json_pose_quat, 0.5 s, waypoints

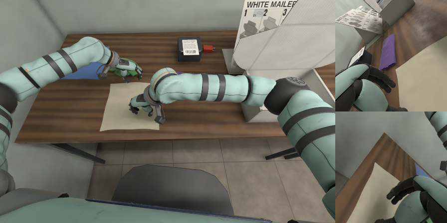R 367 130 93, 0 -1 -100, 19 98 -1, 39, tips 13 13 104, 18 65 105, 3 65 105. L 548 211 64, 0 -1 -100, -43 90 -1, 40, tips 13 -13 104, 18 -65 105, 4 -65 106. Base. Head 6 54. Camera 131 9 565, 47 6 -88, 10 -100 -1
{"right": {"position": [0.367, 0.130, 0.093], "rotation": [0.000, 0.094, 0.996, -0.005], "gripper": 0.039, "thumb": [0.013, 0.013, 0.104], "index": [0.018, 0.065, 0.105], "middle": [0.003, 0.065, 0.105]}, "left": {"position": [0.548, 0.211, 0.064], "rotation": [0.000, 0.222, -0.975, 0.005], "gripper": 0.040, "thumb": [0.013, -0.013, 0.104], "index": [0.018, -0.065, 0.105], "middle": [0.004, -0.065, 0.106]}, "base": [0.000, 0.000, 0.000], "head": [0.098, 0.949]}

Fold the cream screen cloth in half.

{"right": {"position": [0.356, 0.179, 0.055], "rotation": [0.001, -0.011, 1.000, -0.003], "index": [0.018, 0.066, 0.105], "middle": [0.003, 0.066, 0.105]}, "left": {"position": [0.553, 0.217, 0.052], "rotation": [0.002, 0.086, -0.996, 0.004], "thumb": [0.013, -0.013, 0.105], "index": [0.018, -0.066, 0.105]}}
